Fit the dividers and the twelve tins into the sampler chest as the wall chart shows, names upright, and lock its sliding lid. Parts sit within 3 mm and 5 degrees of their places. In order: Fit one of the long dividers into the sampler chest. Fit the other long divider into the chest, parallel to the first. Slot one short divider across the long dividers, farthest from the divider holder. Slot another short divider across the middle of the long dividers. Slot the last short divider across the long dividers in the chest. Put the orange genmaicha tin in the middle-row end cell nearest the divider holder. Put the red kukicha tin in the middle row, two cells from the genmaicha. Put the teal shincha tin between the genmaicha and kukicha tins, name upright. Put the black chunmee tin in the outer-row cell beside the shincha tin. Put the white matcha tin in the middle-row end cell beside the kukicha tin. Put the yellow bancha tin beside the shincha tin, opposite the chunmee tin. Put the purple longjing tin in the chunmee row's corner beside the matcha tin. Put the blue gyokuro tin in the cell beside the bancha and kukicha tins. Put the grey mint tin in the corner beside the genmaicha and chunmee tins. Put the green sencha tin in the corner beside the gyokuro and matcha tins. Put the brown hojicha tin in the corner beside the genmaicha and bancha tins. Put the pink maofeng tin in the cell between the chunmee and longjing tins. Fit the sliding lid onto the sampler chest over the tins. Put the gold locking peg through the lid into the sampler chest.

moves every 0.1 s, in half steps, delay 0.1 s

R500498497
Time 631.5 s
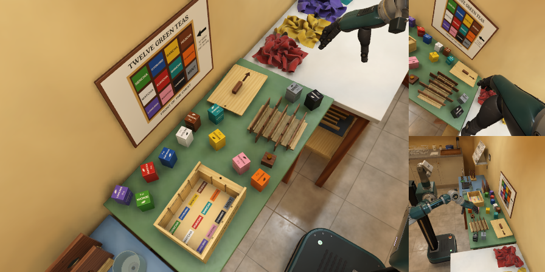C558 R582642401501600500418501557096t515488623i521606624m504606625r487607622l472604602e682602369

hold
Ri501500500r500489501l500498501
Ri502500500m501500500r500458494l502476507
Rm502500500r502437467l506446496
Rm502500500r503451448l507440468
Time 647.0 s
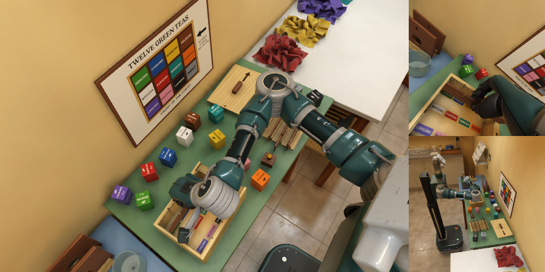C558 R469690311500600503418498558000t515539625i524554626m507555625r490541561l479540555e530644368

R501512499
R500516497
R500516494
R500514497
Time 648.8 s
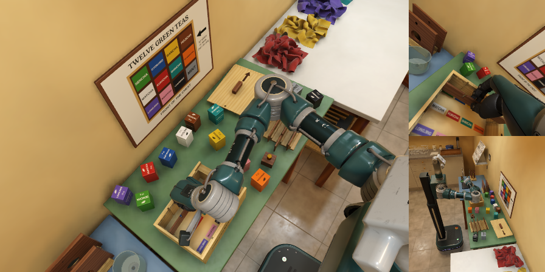C558 R469695311500600503418498558000t515539625i524554626m507555625r490541561l479540555e530647367

R500506497
hold
hold
hold
hold
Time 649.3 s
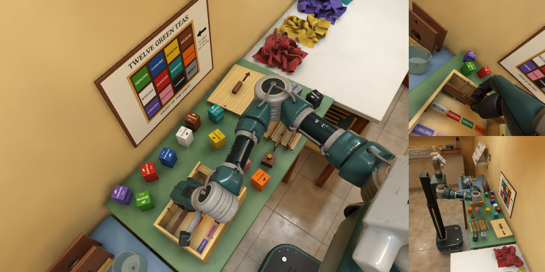C558 R468696311500600503418498558000t515539625i524554626m507555625r490541561l479540555e530647367

R501502496
R500506497
R500516497503498500500
R501524499
R501532496500500500500
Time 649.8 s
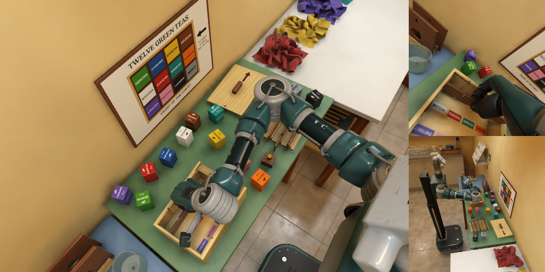C558 R468699311500600504418498557000t515539625i524554626m507555625r490541561l479540555e530648367

R500536497
R500538497e501516499
R501536499
R500534497501500501500
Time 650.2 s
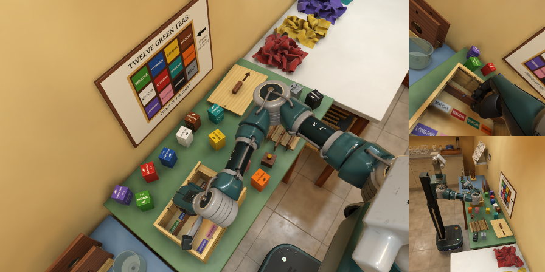C558 R468706311500600504418498557000t515539625i524554626m507555625r490541561l479540555e530652367

R500530497
R500522497
R501510499
R501504499
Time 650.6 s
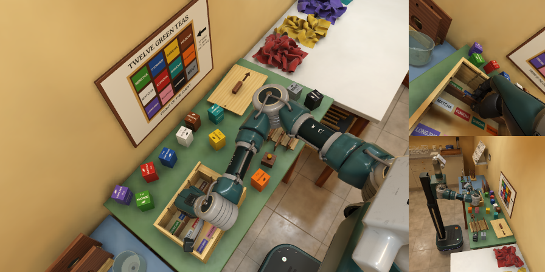C558 R468711311500600504418498557000t515539625i524554626m507555625r490541561l479540555e531655366

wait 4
R500500497t501503499i500499499m500498499
R500498497t500501500i500500501m500499500
Rt500499500i500501500m500501500
Rt500498500i500502500m500502500
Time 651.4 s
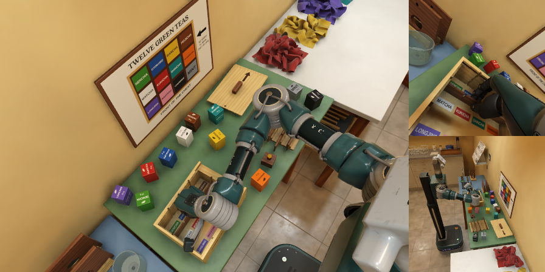C558 R468711311500600504418498557001t515538625i524555626m507555626r490541561l479540555e531655366

Rt500498500m500503500
Rt500497500i500503500m500503500
Rt500496500i500505500m500504500r500500502l500500501
Rl500499502
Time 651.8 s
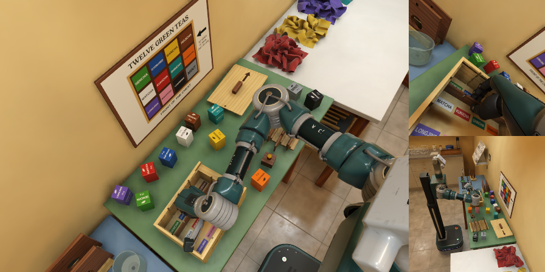C558 R468711311500600504418498557007t515536625i524557626m507558626r490541561l479540555e531655366

Rr500499503l500499503
Rr500500502
R500492497r500500502l500500502
R501478499r500500502
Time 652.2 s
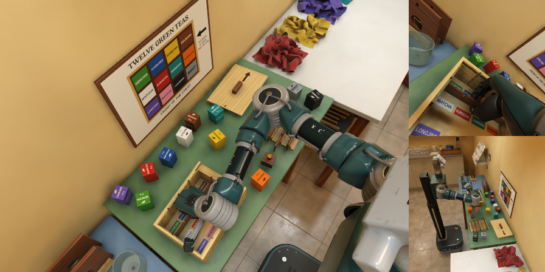C558 R468711311500600504418498557013t515533625i524561626m507560626r490540564l478539558e531655366

R501448499m499501500
R501418499i500499500m499500500e498452506
R503410500t500499500i500501500m500501500e500446508
R507424504e508456512
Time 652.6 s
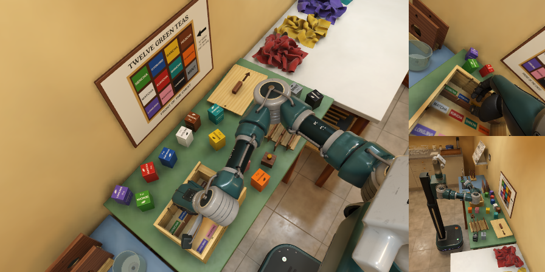C558 R468699311500600504418497557013t515533625i524561626m506561626r490540566l478539559e530651367

R523456523e530474524
R539480546
R562494572
R580498593497500500500
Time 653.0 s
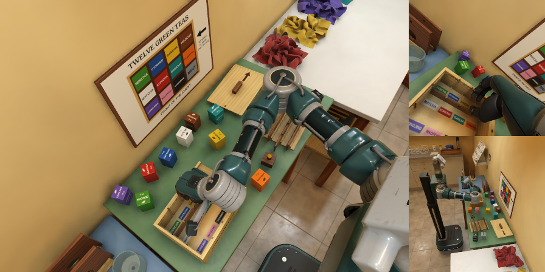C558 R474692318500600504418497557015t515532625i524562626m506562626r490540566l478539559e536644371

R592500604e664498563
R601500606e678490546
R604500603e691492529
R608500601e703494507
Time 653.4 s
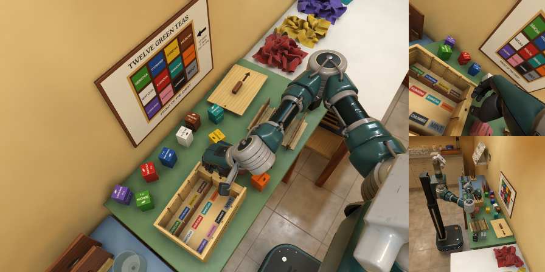C558 R493691339500600503418498557015t515532625i524562626m506562626r490540566l478539559e566643383

R612500600500498500500e711494479
R615500597e709488455
R620500594499500499500
R623498591
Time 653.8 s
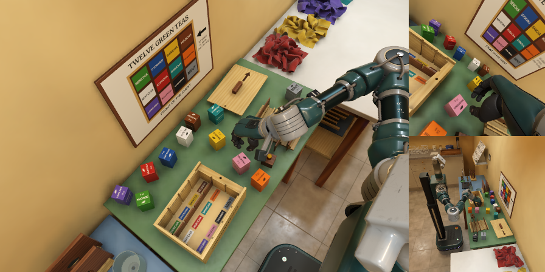C558 R515692359500600502418498557015t515532625i524562626m506562626r490540566l478539559e607642380

R625508588
R625522585500500500500
R612542573e605486398
R593558558e569488422
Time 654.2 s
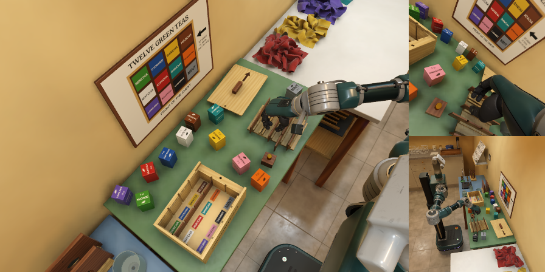C558 R540695376500600501418499557015t515532625i524562626m506562626r490540566l478539559e640639360

R562554539500500500500e536490454
R534538522e517492478
R512520508
hold
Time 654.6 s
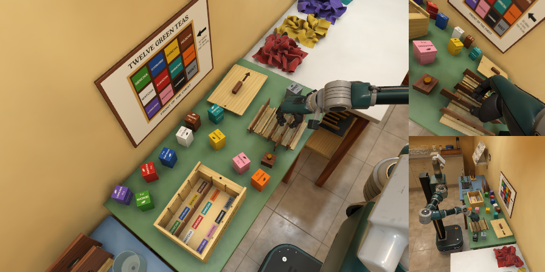C558 R551704383500600500418499557015t515532625i524562626m506562626r490540566l478539559e650637349

hold
hold
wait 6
R497500497
hold
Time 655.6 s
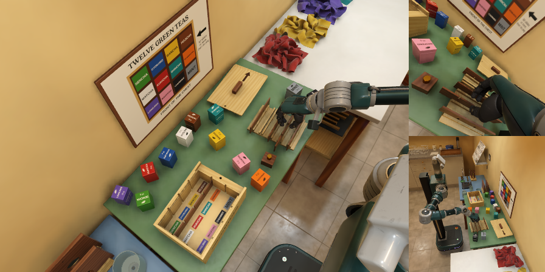C558 R552705384500600500418499557015t515532625i524562626m506562626r490540566l478539559e650637349

hold
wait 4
R499504499
R499512499
R497526497
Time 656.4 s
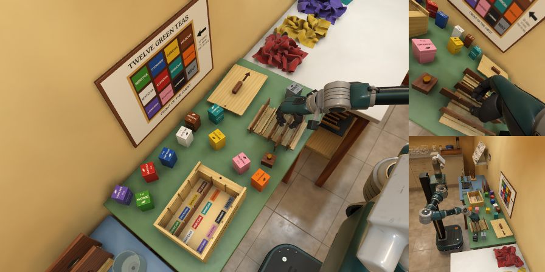C558 R551705384500600501418499557015t515532625i524562626m506562626r490540566l478539559e649637349

R498536496t500505500i500495500m500497500
R500532497t500507500i500493500m500494500
R500522497t500507499i499493499
Rt500506499i499492499m500494499
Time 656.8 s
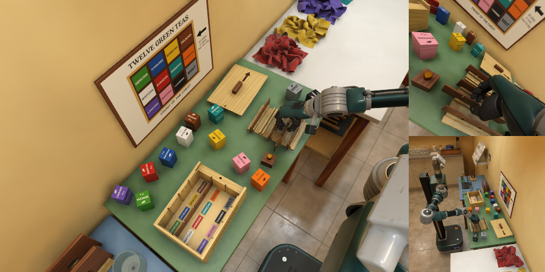C558 R551711383500600500418500557008t515536625i524558626m506559626r490540566l478539559e648637351

R499502499t500505500m500494500
Rt501502499i500499499m500499499
Rt501505498i499499499m500499499r500500498l501500498
Rr500500497
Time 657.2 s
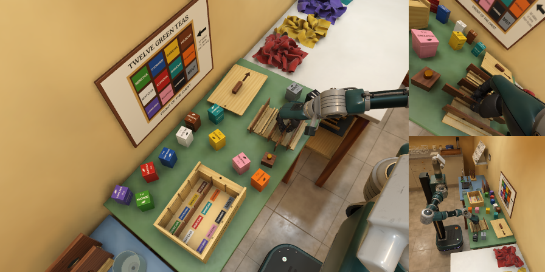C558 R551712383500600500418499557001t515538625i524553626m507554626r490540566l478539559e648637352

Rt501507498i499496499m500497499r500500497l501500497
Rr500500497
hold
hold
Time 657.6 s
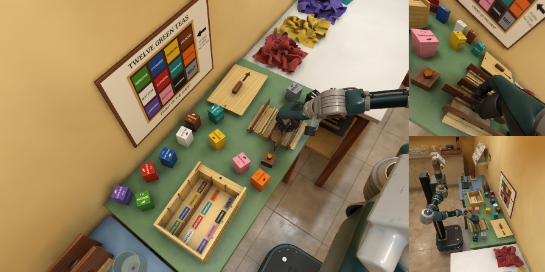C558 R551712384500600500418499557001t515539624i524554626m507555626r490540562l479539556e648637352

R500488497m499497499r499501499l500501499
R500472497
R498438496e513498482
R491410492e512504484
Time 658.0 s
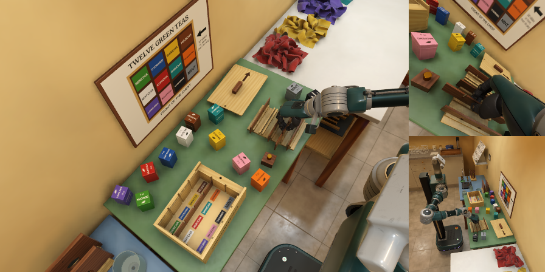C558 R551709384500600500418499557000t515539625i524554626m506555626r490541561l479540555e648637351

R470402479
R448418465499500499500
R416452444
R390480428
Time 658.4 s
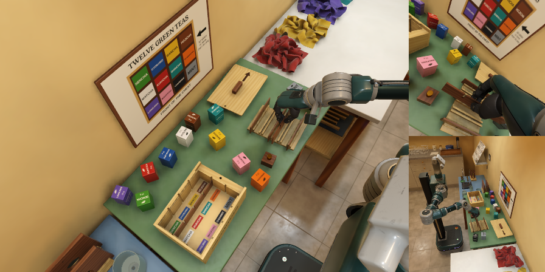C558 R544691379500600500418500557000t515539625i524554626m506555626r490541561l479540555e648638352

R375496415
R371498407
R377498398
R385500392499502501500e316514574
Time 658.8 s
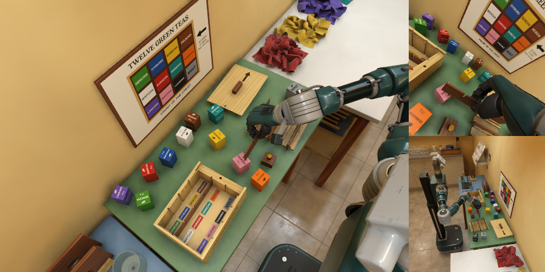C558 R520690362500600500418500557000t515539625i524554626m506555626r490541561l479540555e624641373

R394500384e307508551
R401498380e302508527
R410500372e296508500
R416500369
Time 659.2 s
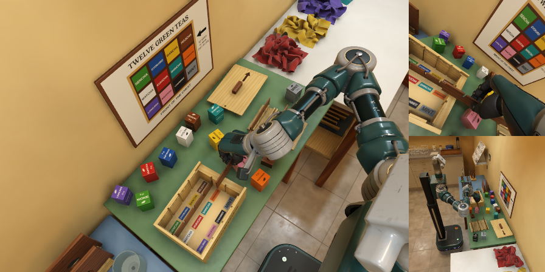C558 R499690340500600500418500558000t515539625i524554626m506555626r490541561l479540555e584643384

R426500367
R433496368
R447498383e360492434
R459500407e397470441
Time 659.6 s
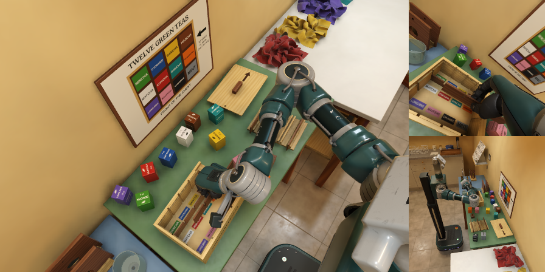C558 R484690314500600500418500558000t515539625i524554626m506555626r490541561l479540555e545645376

R475500443e440468460
R488500471
R497498489
hold
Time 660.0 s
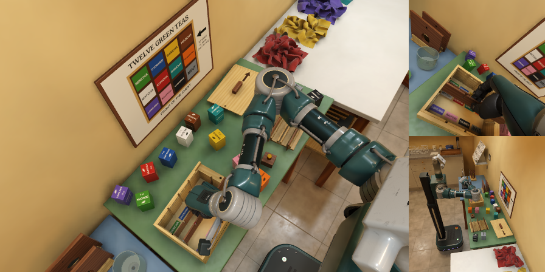C558 R479690304500600501418499558000t515539625i524554626m506555626r490541561l479540555e530640367

hold
hold
Rt500506499
hold
hold
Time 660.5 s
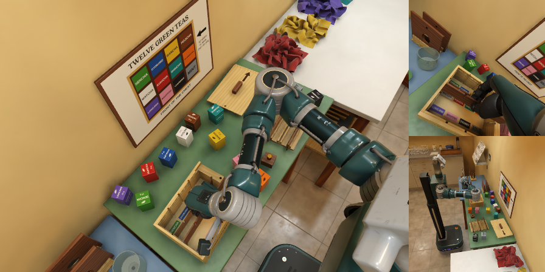C558 R479690304499600500418499558001t514539625i524554626m506555626r490541561l479540555e530640367

R501500496500502500500
hold
hold
hold
